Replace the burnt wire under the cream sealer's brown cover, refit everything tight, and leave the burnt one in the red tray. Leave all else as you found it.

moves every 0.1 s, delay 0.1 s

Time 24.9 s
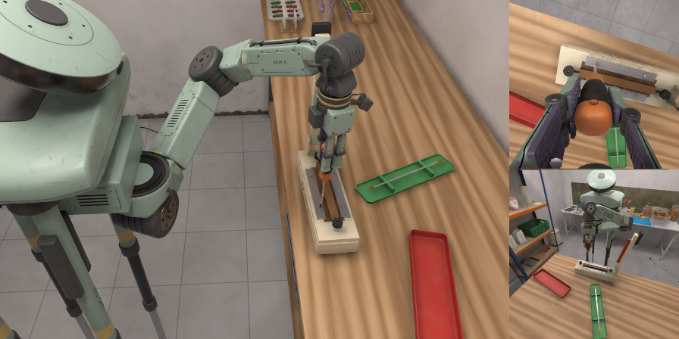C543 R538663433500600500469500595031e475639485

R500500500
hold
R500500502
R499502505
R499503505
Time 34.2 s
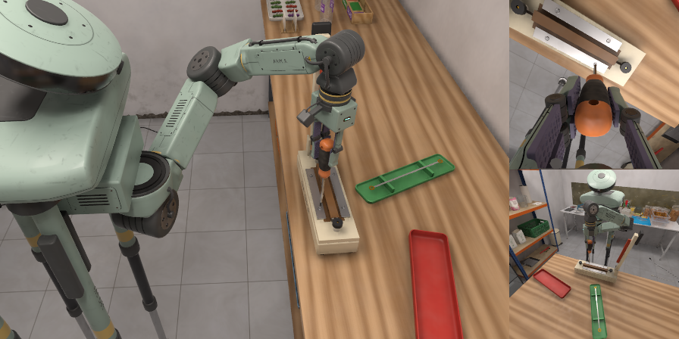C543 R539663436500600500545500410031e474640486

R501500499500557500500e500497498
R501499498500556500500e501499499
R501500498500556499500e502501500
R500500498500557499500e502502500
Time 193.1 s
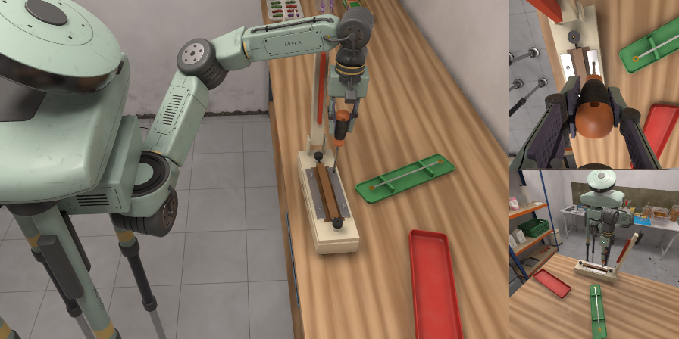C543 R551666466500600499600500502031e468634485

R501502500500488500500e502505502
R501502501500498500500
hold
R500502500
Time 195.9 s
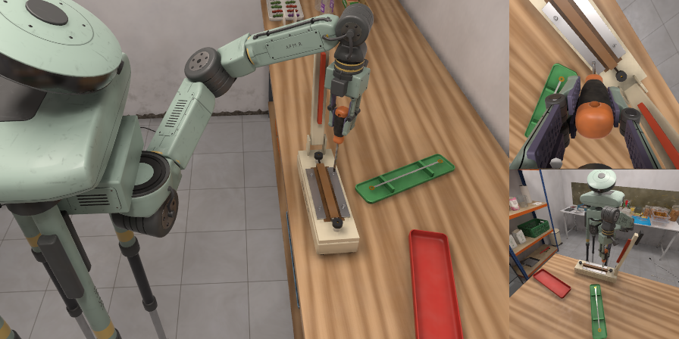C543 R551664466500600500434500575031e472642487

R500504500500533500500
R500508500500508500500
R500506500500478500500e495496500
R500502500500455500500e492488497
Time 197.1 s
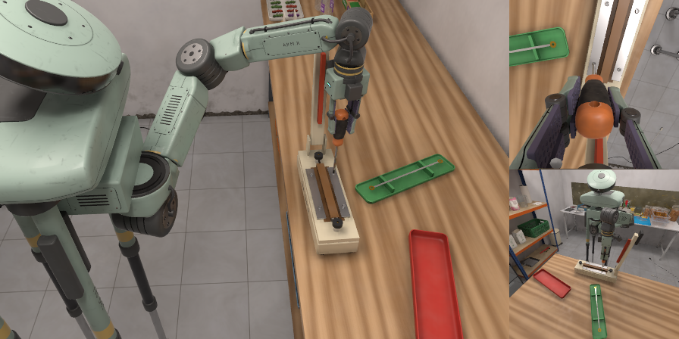C543 R551665466500600500411500453031e468635485

R501502500499442500500e501503501
R501502500500444500500
R501502500500443500500e501502501
R501502500500443500500
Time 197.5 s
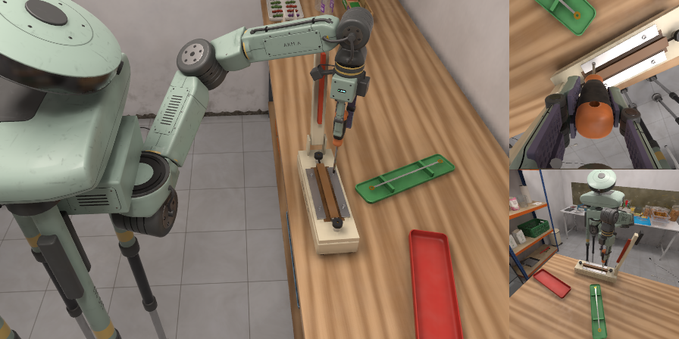C543 R551665466500600500468500405031e468634485

R501502500500443500500e500502501
R501502500500443500500
R501502500500443500500e500503501
R500502501500442500500
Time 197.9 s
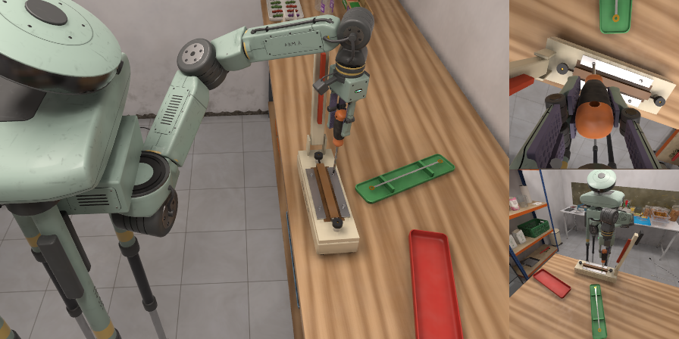C543 R551665466500600500550500413031e468634485

R500502501499443500500e499503502
R500502501500443500500
R501502500500444500500e499499500
R500502500500447500500e501506503
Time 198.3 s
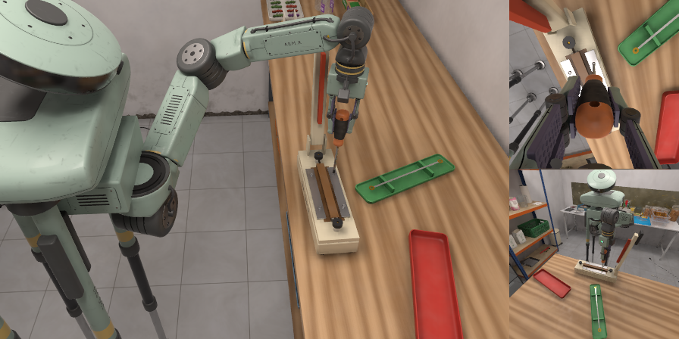C543 R551665466500600500598500481031e468634484

R500502500500467500500
hold
hold
hold
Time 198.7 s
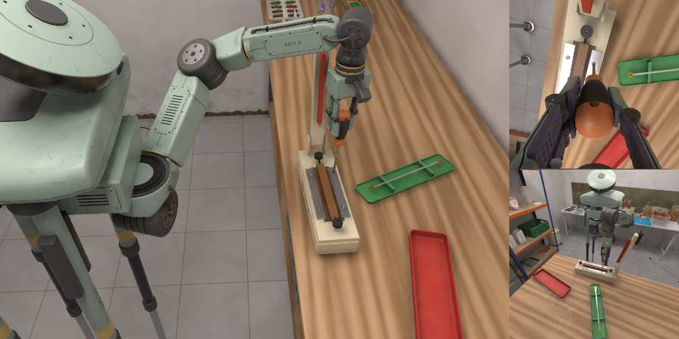C543 R551665466500600500595500531031e469635485

R500498501
R500495501500504500500
R500494501500524500500
R501496500500545500500
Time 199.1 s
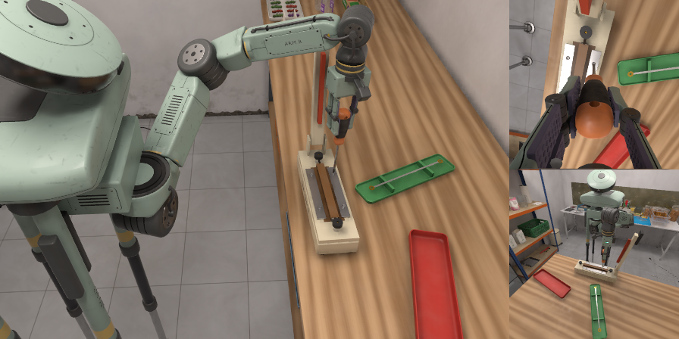C543 R551664466500600500597500525031e469635485

R501499499500554500500e508514505
R501500499500557500500
R500500499500556500500e506511503
R500500499500556500500e500501500
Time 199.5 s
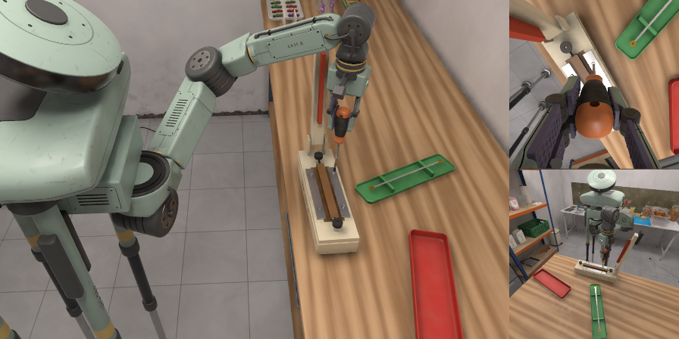C543 R552664466500600500579500438031e473642487

R500500499500557500500e500501500
R499499499500556500500e499497499
R500500500500556500500e500500500
R499500500500557500500e499500500
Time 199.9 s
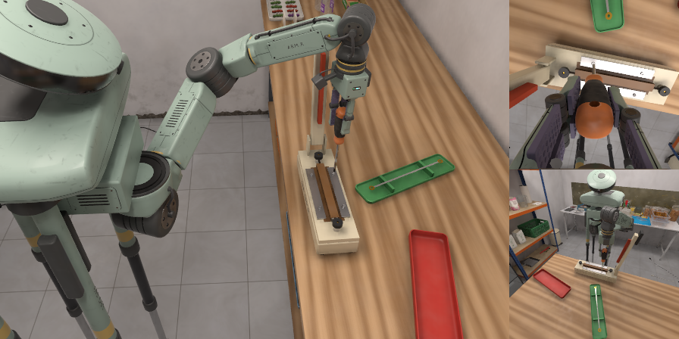C543 R551664466500600500515500401031e473641487

R499500499500556500500e499500500
R499499499500556500500e498496499
R500499500500556500500e499499500
R499500501500556500500e500502501
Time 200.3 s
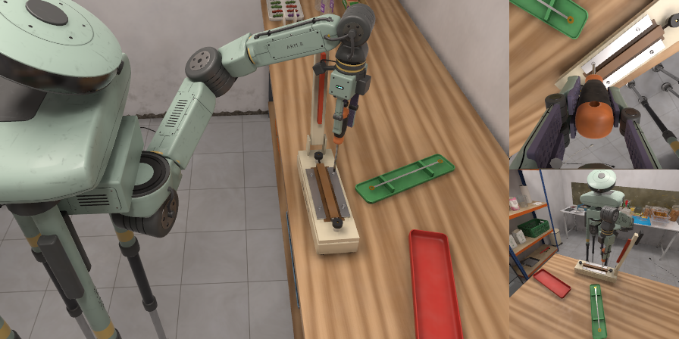C543 R551663465500600500435500424031e472641487

R499501500500556500500e498500501
R499500500500557500500e500502501
R499499500500557500500e499499500
R500500501500557500500e499503501
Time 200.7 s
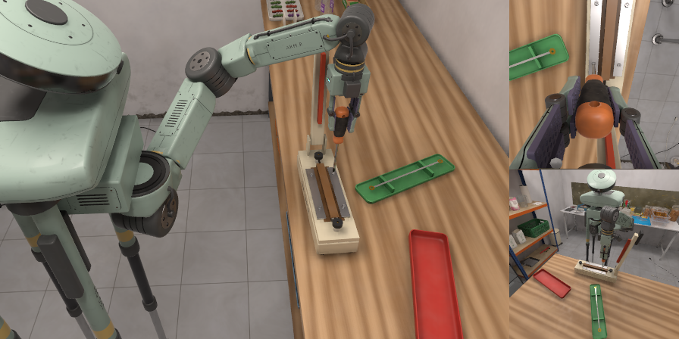C543 R551664465500600500400500499031e472642487

R500499501500556500500e499499500
R500500501500557500500e499500500
R500500501500557500500e497497499
R500501501500552500500e498499500
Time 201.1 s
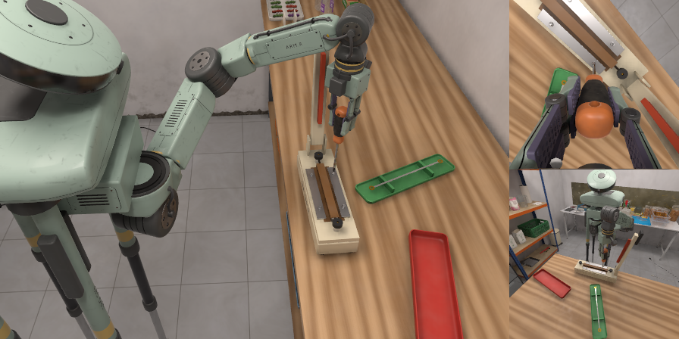C543 R551664466500600500434500575031e472641487

R500504500500534500500
R500507500500508500500
R500506500500478500500e495497500
R500502499500455500500e492488497
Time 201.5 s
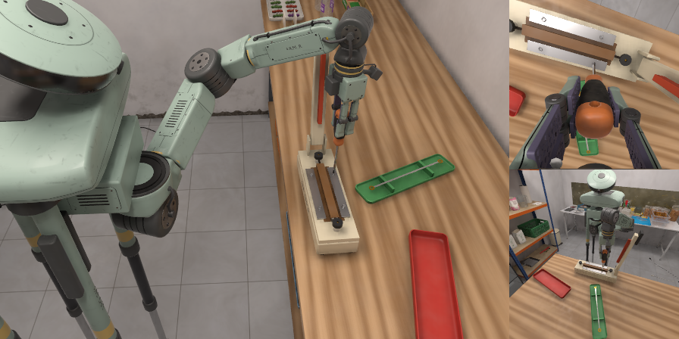C543 R551665466500600500462500593031e472642488

R500502499500445500500
R500502499500443500500
R501502499499443500500
R501502499499442500500
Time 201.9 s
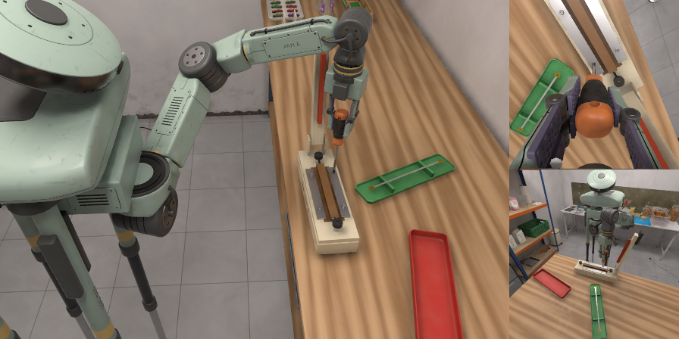C543 R551665466500600500407500536031e469637486

R501502499499443500500e498495498
R501502499500444500500
R501502499499444500500e501501500
R501502500499443500500
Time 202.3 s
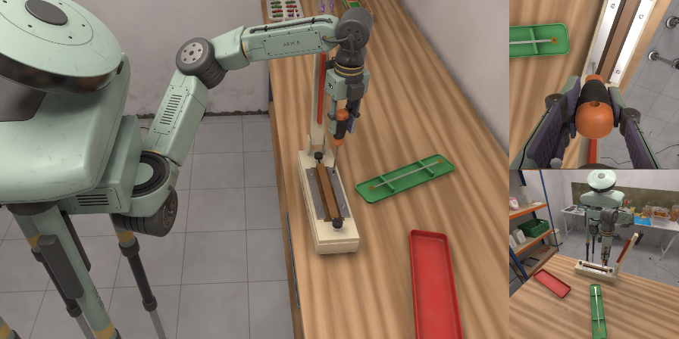C543 R551665465500600501412500453031e468634485

R502502500499443500500e501502501
R502502500500442500500
R502502500500444500500e501502501
R501502500500443499500e501506503
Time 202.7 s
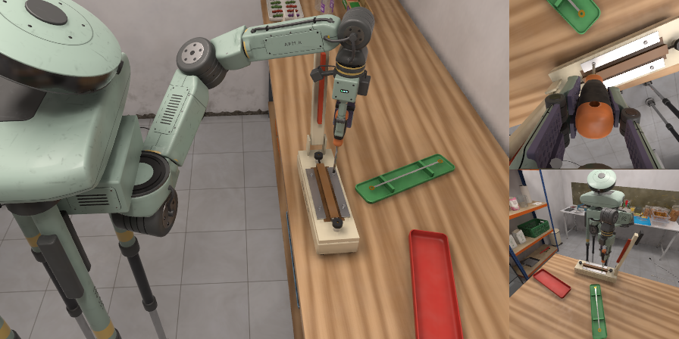C543 R551665466499600500487500401031e469634485

R501502501500442499500
R501502501500444499500e499502501
R501502501500444500500
R501502501500443500500e500503502
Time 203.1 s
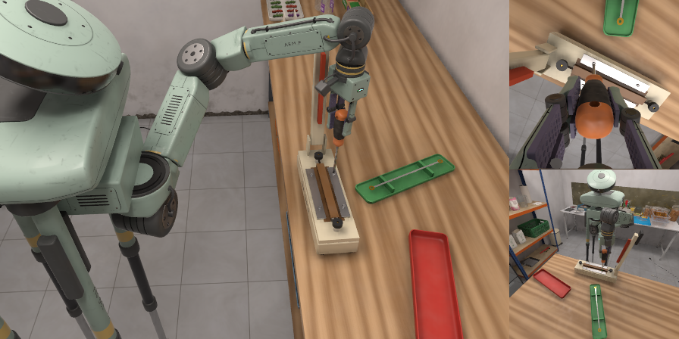C543 R551665466499600500567500425031e469634484

R500502501500442499500
R500502501500444499500e497498500
R500502501500444500500e500504502
R500502501500446500500
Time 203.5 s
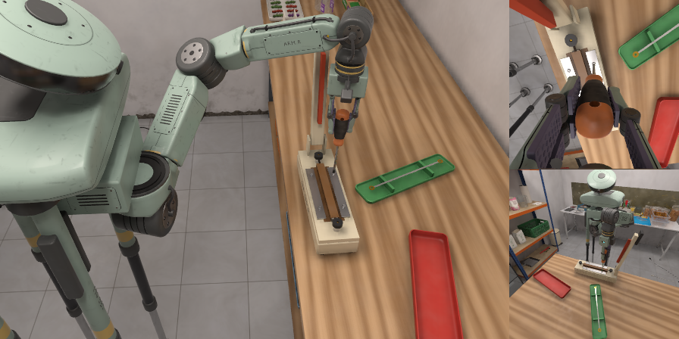C543 R551665466500600500600500491031e468634485

R500502501500466500500
hold
hold
hold
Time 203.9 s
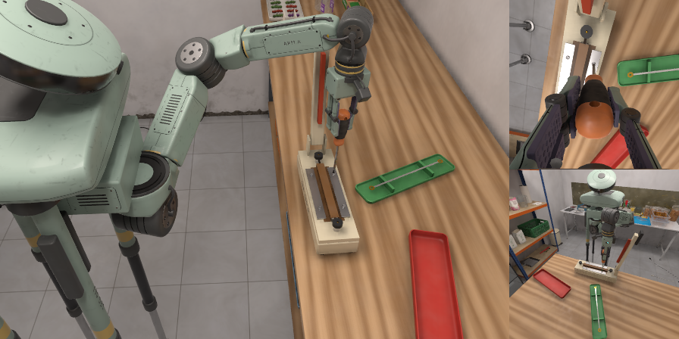C543 R551665466500600500595500531031e468634485

R500498500
R500494500500503500500
R501494500500523500500
R501497500500545500500
R501500499500555500500e509516506
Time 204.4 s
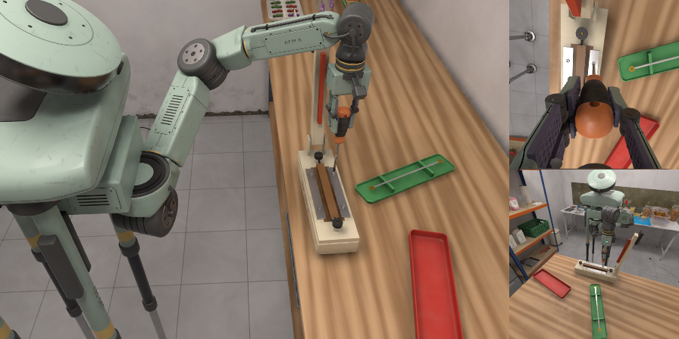C543 R551663466500600500600500508031e469635485

R500500499500557500500
R500499499500557500500e507515504
R500500499500557500500e502503500
R500500499500556500500e500499499
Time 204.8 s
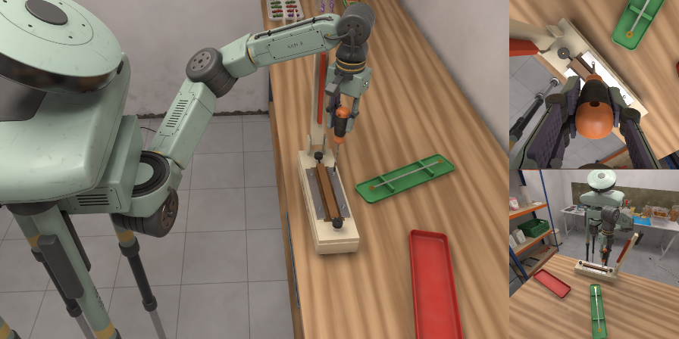C543 R552664466500600500571500430031e473642487

R500499499500556500500e499499500
R500500499500556500500e500500500
R499500499500557500500e500500500
R499500500500556500500e498499500
